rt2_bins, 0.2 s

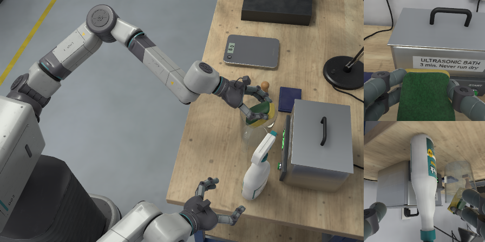R 796 30 166, 49 71 -50, -82 57 1, 84, tips 0 -51 145, 12 50 147, -12 50 147. L 869 342 172, 87 0 -50, 1 -100 0, 40, tips 0 29 147, 12 -27 147, -12 -28 147. Camera 823 -328 1070, -19 53 -83, 97 22 -8

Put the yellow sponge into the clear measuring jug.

0 128 128 128 128 128 128 85 128 128 128 128 128 128 128 128 128 127 128 118 128 128 128 205 128 128 128 128 128 128 128 128 128
